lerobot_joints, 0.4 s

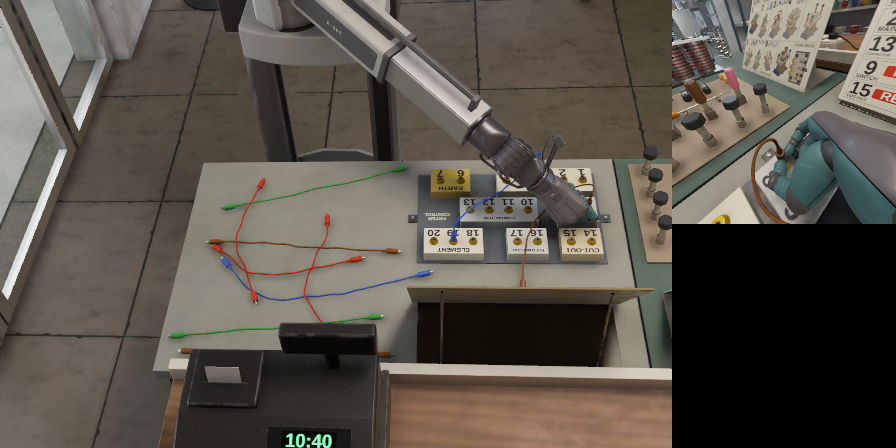R joints -53 72 212 37 -32 12, 449 697 33, -43 51 -74, 84 54 -12, 0, tips 21 36 105, 20 56 102, 7 32 71, -8 28 65, -17 31 57. Torso joints 696. Base. Camera 1724 432 1484, -63 -15 -76, -13 99 -9
{"j1.pos": -52.7, "j2.pos": 72.4, "j3.pos": 211.9, "j4.pos": 36.8, "j5.pos": -32.3, "j6.pos": 12.4, "grip.pos": 0, "thumb_x.pos": 20.7, "thumb_y.pos": 36.3, "thumb_z.pos": 104.5, "index_x.pos": 19.7, "index_y.pos": 56.1, "index_z.pos": 101.7, "middle_x.pos": 6.8, "middle_y.pos": 31.8, "middle_z.pos": 70.8, "ring_x.pos": -8.1, "ring_y.pos": 28.4, "ring_z.pos": 65.1, "little_x.pos": -17.0, "little_y.pos": 30.9, "little_z.pos": 56.5, "t1.pos": 696.4, "forward.pos": 0.0, "left.pos": 0.0, "turn_left.pos": 0.0}

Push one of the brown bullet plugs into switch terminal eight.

{"j1.pos": -52.9, "j2.pos": 71.5, "j3.pos": 216.4, "j4.pos": 37.1, "j5.pos": -31.8, "j6.pos": 11.9, "grip.pos": 0, "thumb_x.pos": 21.0, "thumb_y.pos": 60.7, "thumb_z.pos": 85.1, "index_x.pos": 24.1, "index_y.pos": 36.1, "index_z.pos": 85.8, "middle_x.pos": 7.0, "middle_y.pos": 31.8, "middle_z.pos": 71.5, "ring_x.pos": -8.3, "ring_y.pos": 28.5, "ring_z.pos": 64.2, "little_x.pos": -16.3, "little_y.pos": 30.5, "little_z.pos": 58.1, "t1.pos": 695.5, "forward.pos": 0.1, "left.pos": -0.1, "turn_left.pos": 0.0}
